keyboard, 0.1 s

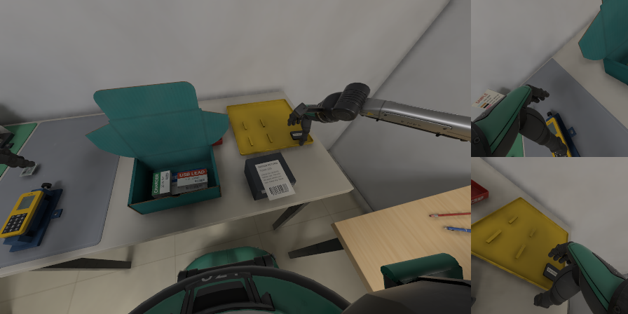R 228 402 402, -1 100 0, -16 0 99, 83, tips 15 -3 124, 21 95 125, 4 96 125, -13 96 122, -27 96 107. L -483 323 147, 0 100 0, 16 0 -99, 96, tips 15 12 123, 21 -106 124, 4 -106 125, -13 -107 122, -28 -104 102. Base. Head -9 47. Camera 474, 2 81 58, 100 -2 0

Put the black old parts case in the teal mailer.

R> d11 f6 w14
